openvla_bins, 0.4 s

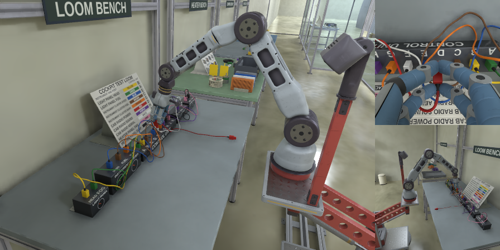R -143 -24 1251, -26 83 49, -33 40 -85, 0, tips 18 -4 147, 18 7 147, -18 9 147, -18 -8 147. Base. Camera 679, 4 -90 -44

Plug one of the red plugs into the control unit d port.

101 139 138 131 124 136 0 128 128 128 128 128 128 128 128 128 128 128 128 128 128 128
